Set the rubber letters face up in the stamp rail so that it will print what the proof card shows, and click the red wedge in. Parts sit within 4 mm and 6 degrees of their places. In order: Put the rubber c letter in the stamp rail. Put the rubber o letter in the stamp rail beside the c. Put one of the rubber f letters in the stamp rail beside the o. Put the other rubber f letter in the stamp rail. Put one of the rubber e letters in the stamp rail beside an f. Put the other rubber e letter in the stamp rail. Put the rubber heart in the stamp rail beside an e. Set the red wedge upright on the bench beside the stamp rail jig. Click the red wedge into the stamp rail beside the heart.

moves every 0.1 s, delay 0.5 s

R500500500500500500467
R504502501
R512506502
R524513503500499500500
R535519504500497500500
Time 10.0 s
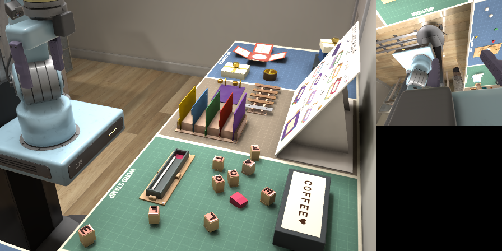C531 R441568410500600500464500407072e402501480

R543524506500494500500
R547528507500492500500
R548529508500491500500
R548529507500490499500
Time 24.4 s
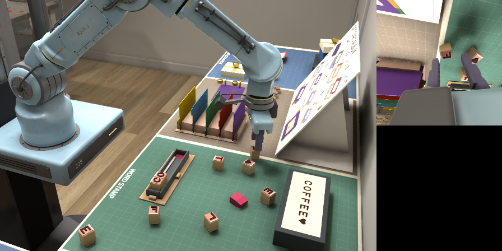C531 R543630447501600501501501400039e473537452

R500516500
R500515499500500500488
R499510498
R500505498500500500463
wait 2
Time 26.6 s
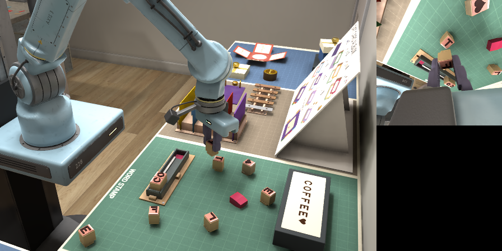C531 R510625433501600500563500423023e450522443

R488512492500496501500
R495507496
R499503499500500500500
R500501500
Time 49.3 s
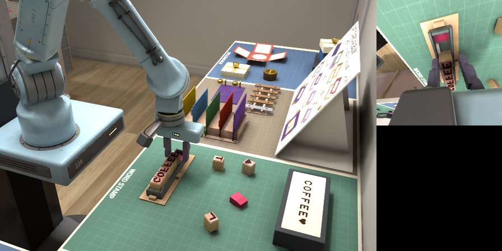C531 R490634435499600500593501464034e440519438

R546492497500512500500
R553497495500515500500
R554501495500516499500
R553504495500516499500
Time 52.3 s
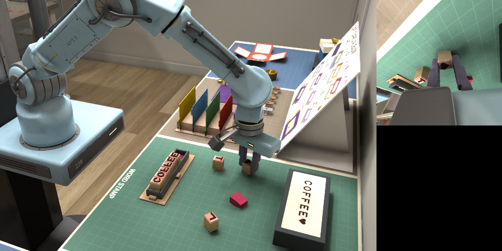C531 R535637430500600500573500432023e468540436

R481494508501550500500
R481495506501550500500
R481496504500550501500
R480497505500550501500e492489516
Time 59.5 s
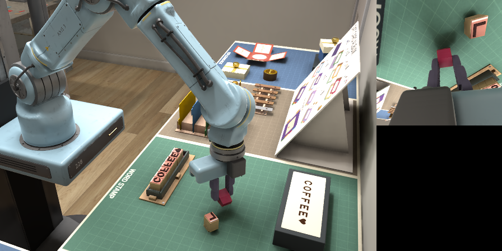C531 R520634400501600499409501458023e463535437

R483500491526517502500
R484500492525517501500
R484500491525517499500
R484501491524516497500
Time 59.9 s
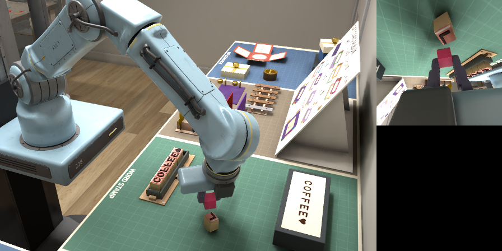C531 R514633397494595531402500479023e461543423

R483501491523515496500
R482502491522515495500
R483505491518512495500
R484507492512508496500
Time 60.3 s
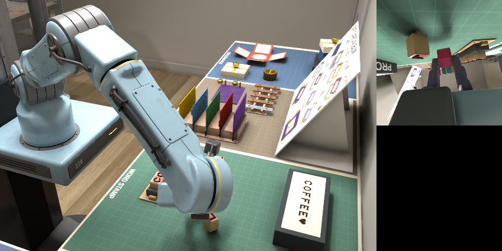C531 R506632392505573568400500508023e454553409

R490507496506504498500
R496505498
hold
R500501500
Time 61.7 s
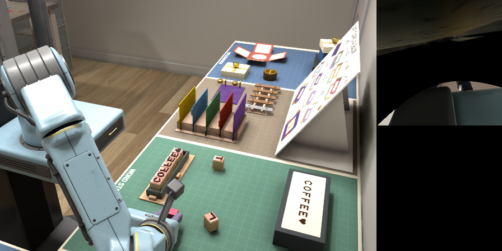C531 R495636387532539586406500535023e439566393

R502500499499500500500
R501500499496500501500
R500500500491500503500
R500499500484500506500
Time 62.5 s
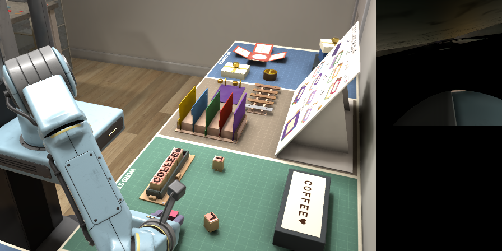C531 R496637386533541585407501536032e439566393

R500500500472500511500e514468538
R501501500472500511500
R500501499473500510500
R500501500474500510500
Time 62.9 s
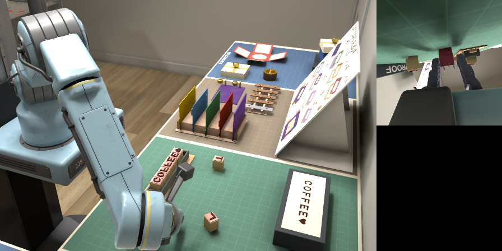C531 R496636386525571566406501535032e444552403

R499501501477500509500
R499501501484500506500
R499500500491500503468
R499500500496500502500
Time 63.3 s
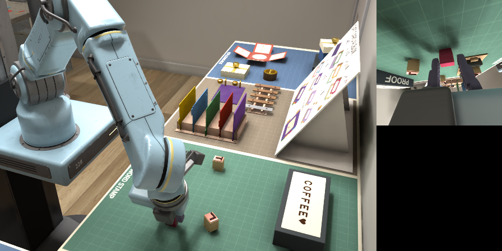C531 R496637386512594531406500535032e451539419

hold
hold
R500500500
R501495501
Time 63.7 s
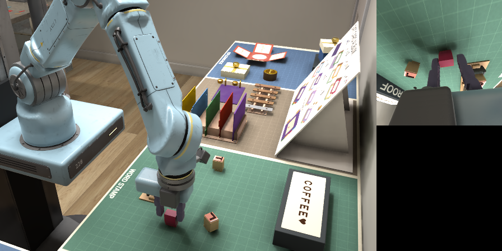C531 R495637386501600503407500536032e458533434

R501488505
R501483518
R502481531
R503482542
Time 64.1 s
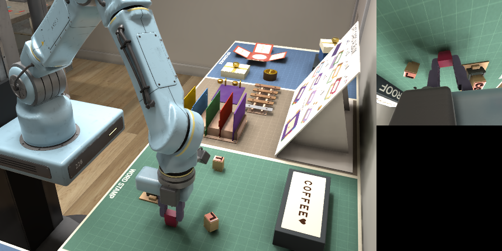C531 R495637386500600501406500535023e459532436

R503484547
R503486550500500500500
R504488551
R504491551
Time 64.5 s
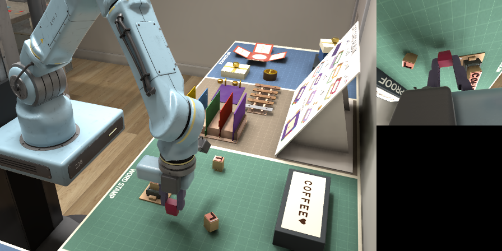C531 R496632392500600501406500535023e458529439

R504493551
R503495551
R503498548
R502504538
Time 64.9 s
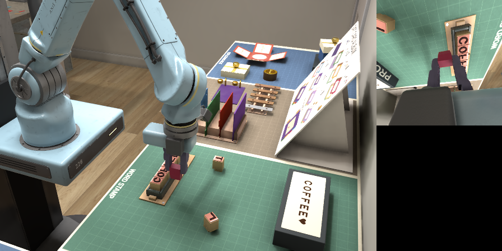C531 R497625412500600500407500536023e454521453

R500509525
R499515510
R498518500
R499514496
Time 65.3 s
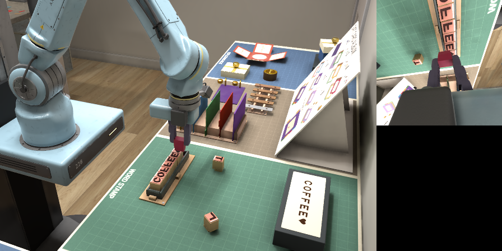C531 R499622434500600500407500535023e450515465

R499507498
R500503500
hold
hold
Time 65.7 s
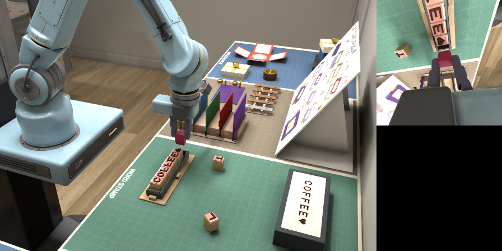C531 R499627443500600500407500536023e451515470

hold
hold
R500503499
R499506498500500499500
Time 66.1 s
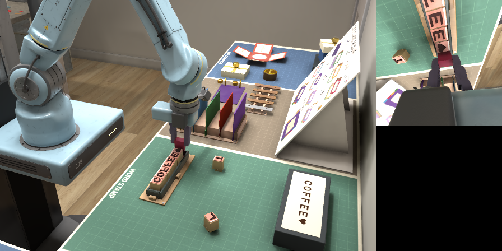C531 R499630442500600500407500536023e454517469

R499508498
R500509499
R500509499
R500509499
R500507500
R500507500
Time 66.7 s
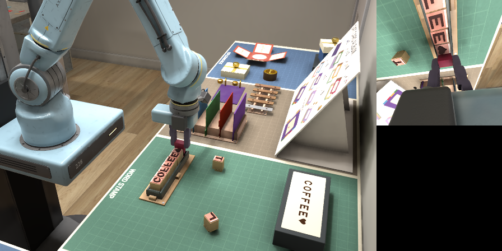C531 R499632441501600500406500535023e454517468

hold
hold
hold
hold
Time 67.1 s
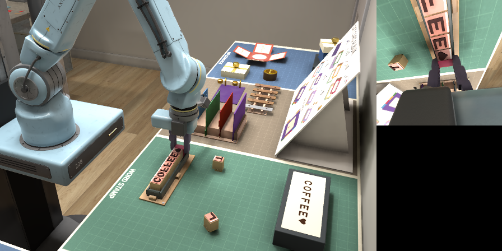C531 R499635441501600501407500535023e456519467

hold
R500503500
R500500500
R500499500
R500498500
R500497500
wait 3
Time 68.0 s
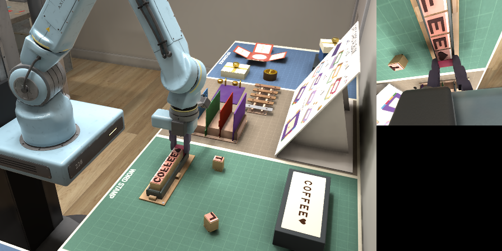C531 R499635441501600501407500535023e456519467

hold
R500502500
R500503500500500500515
hold
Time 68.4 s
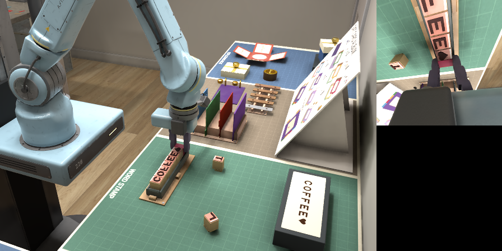C531 R499634441501600501407501536023e456518467

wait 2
R500499500
R501494499
R502485499
R502473499
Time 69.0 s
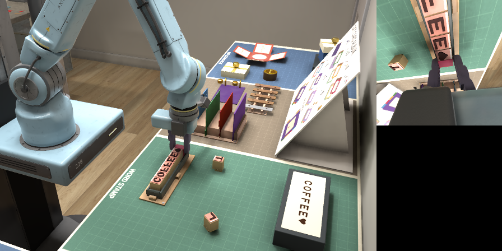C531 R499635441501600501407501536031e456519467

R501465500500500500534
R501467500
R501473500
R501484500
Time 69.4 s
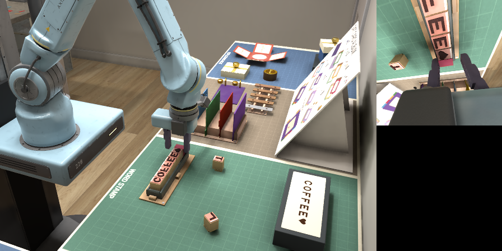C531 R499634441501600501407501536038e456518467

R500492500
hold
hold
hold
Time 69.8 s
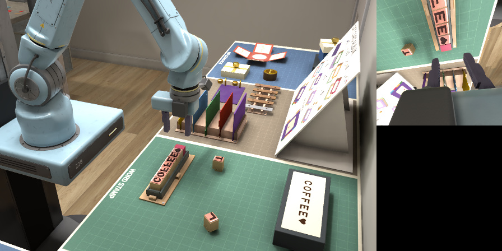C531 R499621441501600501407501536049e448513470

hold
hold
hold
hold
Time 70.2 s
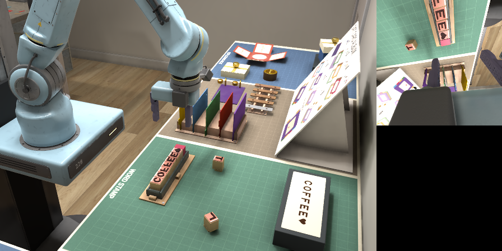C531 R500616441501600501407501535072e445512471

hold
hold
hold
hold
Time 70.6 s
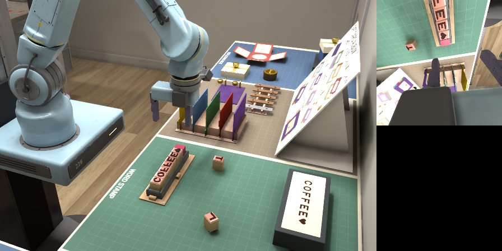C531 R500616441501600501407501535072e445512471

hold
hold
hold
hold
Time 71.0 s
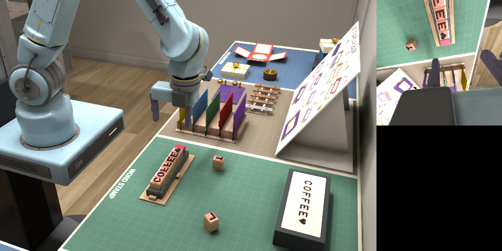C531 R500616441501600501407501535072e445512471

done
